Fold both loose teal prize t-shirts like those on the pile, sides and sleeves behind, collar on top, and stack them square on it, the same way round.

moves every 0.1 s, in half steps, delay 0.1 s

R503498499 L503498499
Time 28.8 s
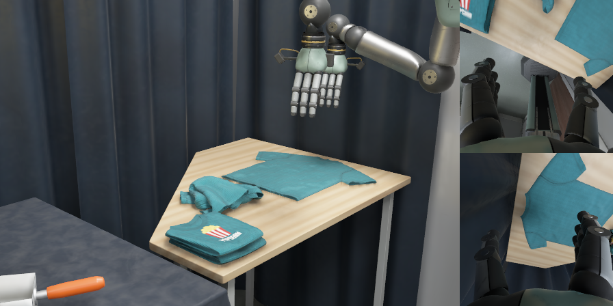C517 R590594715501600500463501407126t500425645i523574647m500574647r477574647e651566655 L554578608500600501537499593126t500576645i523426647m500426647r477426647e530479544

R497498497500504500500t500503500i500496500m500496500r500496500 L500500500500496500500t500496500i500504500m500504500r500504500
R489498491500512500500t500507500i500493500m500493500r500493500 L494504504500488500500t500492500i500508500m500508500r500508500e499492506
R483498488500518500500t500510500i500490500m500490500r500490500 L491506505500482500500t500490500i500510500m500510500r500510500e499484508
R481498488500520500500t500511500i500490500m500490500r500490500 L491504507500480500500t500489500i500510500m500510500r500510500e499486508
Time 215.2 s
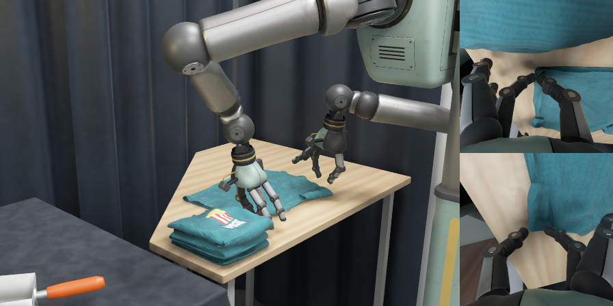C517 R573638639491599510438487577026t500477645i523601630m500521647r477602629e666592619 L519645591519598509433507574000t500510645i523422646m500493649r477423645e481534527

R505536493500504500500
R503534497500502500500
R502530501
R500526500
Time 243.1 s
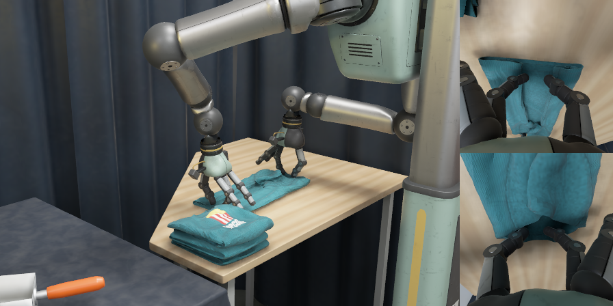C517 R550647676498600502425497566024t500478645i523602629m500520646r477602629e628595628 L496649617512599509425503566024t500521644i523397629m500480646r477398629e469536552

R503512497 L503504499499502502500t500497500i500501501m500506499r500502502
R509504493500506500500 L498504504497506501500t500494499i500505504m500511497r500506505
R516504487500514500500 L493502510498512499500t500493498i500508506m500511496
R521504481500518500500m500501500 L488502517497518501500t500495499m500507498r500506505
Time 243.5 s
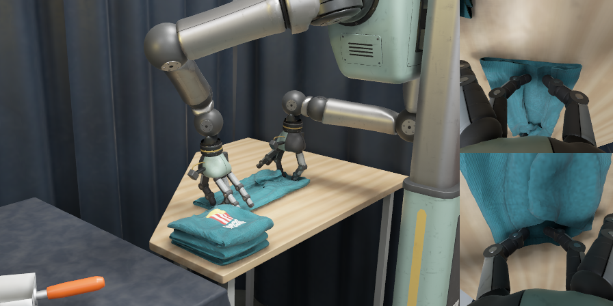C517 R552649675498600503428497569022t500480644i523602629m500520646r477602629e630595628 L495649618512599508428503569010t500516643i523402633m500488644r477402633e469536554

R526504476500520500500t500498501 L487502520497520501500t500499500i500506505m500501500r500506505
R529502473500524500500t500497502 L485500524497524501500t500502502i500507504m500498502r500507505
R531502470500526500500t500496502 L484498526498526504500i500506504m500497502r500505503
R530504465500528500500 L484498532498528504500i500501500r500501500
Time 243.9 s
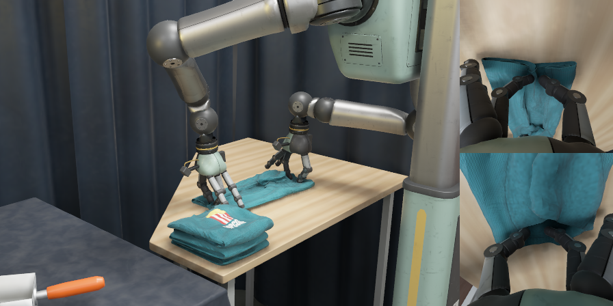C517 R557649669498600503441496580023t500481644i523602629m500521647r477602629e638595626 L492649623511599504441503581008t500514643i523410639m500488645r477409638e470535561

R530504461500530500500t500495502m500499500 L485500535497530503500i500497498m500498501
R529504458498530499500 L487500536497530503500i500495497r500496497e514490554
R526504459498530499500t500494502 L489500536498530504500i500495497r500495497e515486557
R524504456500530500500 L490500539498530504500t500503502i500495497m500499501r500495497e518492554
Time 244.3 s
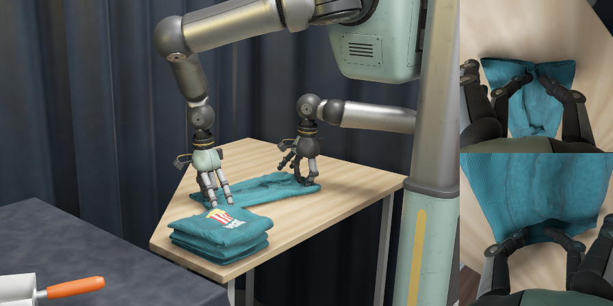C517 R562649661499600503460497592022t500480644i523602629m500520646r477602629e646593625 L489649631509600500461504592009t500514643i523406636m500486645r477406636e473532572

R522504455500532500500t500494502 L491500540498530504500i500496497r500496497
R520504454500532500500t500493502 L494500539500532504500r500498498
R518504453500530500500 L499500539500532504500i500497497r500498498
R514504454498530499500t500493502 L500502539498530504500t500502501r500498498
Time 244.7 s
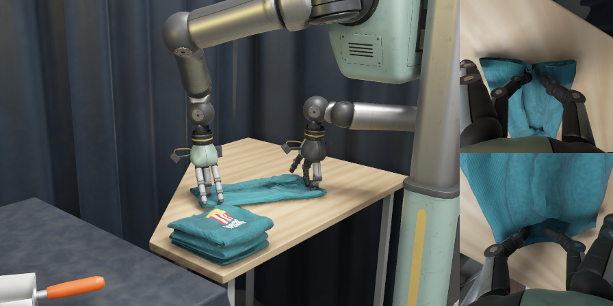C517 R566649652499600504482496598023t500480645i523602629m500520646r477602629e654592629 L487649639506600498483503599011t500514644i523403634m500485646r477402633e477531582

R510504452498530499500 L502502540498530504500
R507504453501530498500t500493502 L504500541500530504500r500498499
R507504453501530498500 L507500540500530504500
R505504454500530500500 L509502539500530504500
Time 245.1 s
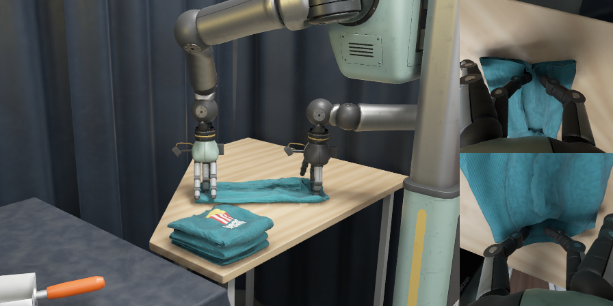C517 R567649642500600504505496600024t500479645i523602629m500520646r477602629e656591635 L488649648502600496505504600011t500514644i523403634m500485646r477399631e483531592

R502504451500532500500 L512500538500532504500
R497504451500532500500 L515500537501530503500r500499499
R496504455500530500500 L516502538501530503500
R494504454499530497500 L519502537502530505500i500495496
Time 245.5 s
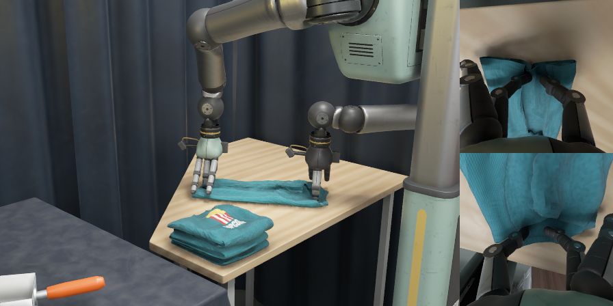C517 R566649633500600504528497596024t500478645i523602629m500520646r477602629e655591641 L490649657499600497528504596011t500514644i523403634m500485646r477399631e490530600

R491504455499530497500 L522500536502532505500r500499499
R487504455500530500500 L522500534503532503500
R486504457500530500500 L523502532501530503500
R483504458501530498500 L526500531501528503500
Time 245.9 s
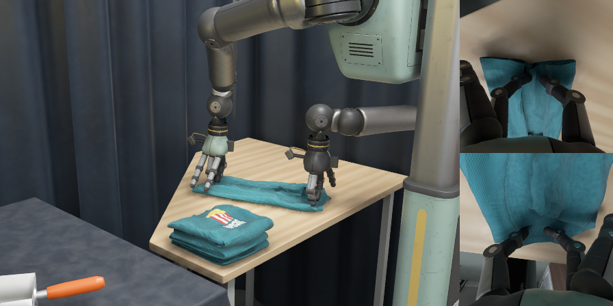C517 R563649624501600503549497587024t500478645i523602629m500520646r477602629e649592644 L495649665495600499550504587011t500514644i523399631m500485646r477400632e497530607

R484504462501526498500 L526500526503526503500e523510517
R483504469500524500500 L524502521503524503500e519512512
R484504471500522500500 L523502518502522501500e518512510
R487502475501518498500 L522502514502518501500e515512506
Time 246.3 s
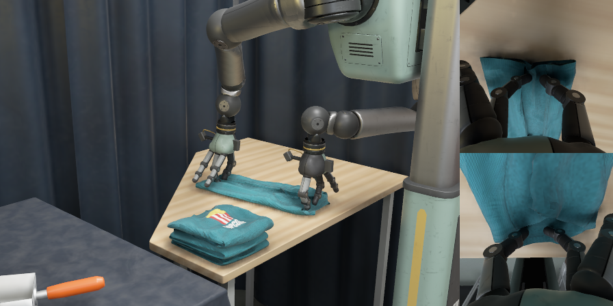C517 R559649617501600503564497577024t500478645i523602629m500520646r477602629e642593644 L500649670493600501565503576011t500514644i523399630m500485646r477400632e501531610

R489502480501514498500 L519502511502514501500e511510505
R492504488500510500500t500495502 L511502505500508500500e509508504
Lt500502501
Rt500496501
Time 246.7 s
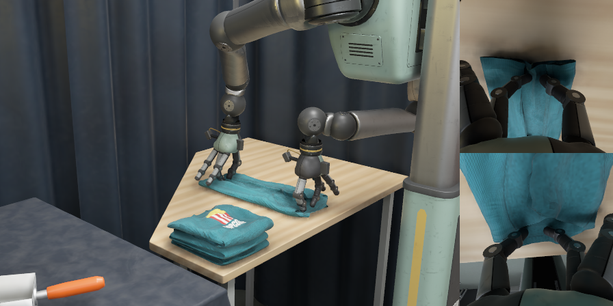C517 R558649615501600502570497572025t500477645i523602629m500520646r477602629e639594644 L502649672493600502570503572011t500514644i523399630m500485646r477400632e502532610

L501502498500500500500
Rt500497501 Lr500497498
Lt500504501m500499500
Lt500507501i500499499m500496500
Lt500509501m500493500r500498498
